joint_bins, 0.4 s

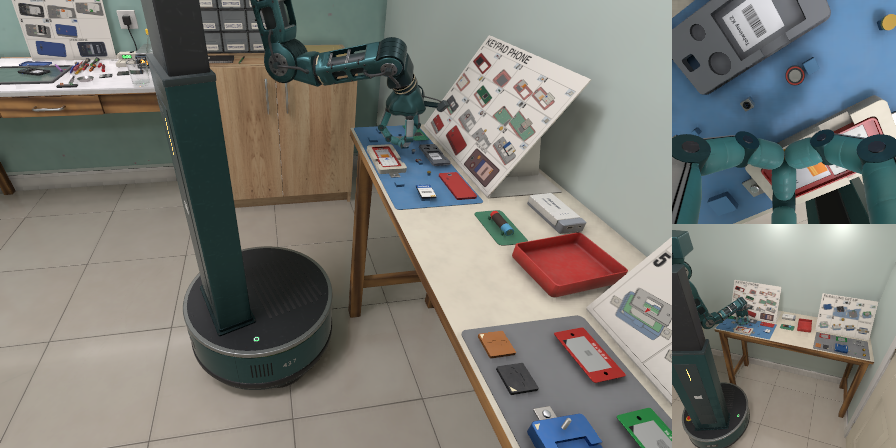R joints 51 7 99 35 -85 122, 360 -247 32, 0 0 -100, -98 -18 0, 3, tips 0 -9 136, 9 5 136, -8 5 137. Torso joints 749. Base. Camera -272 -1011 482, 40 70 -59, 87 -49 2

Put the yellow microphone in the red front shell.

167 132 116 139 112 93 0 128 128 128 128 128 128 128 128 128 128 128 128 128
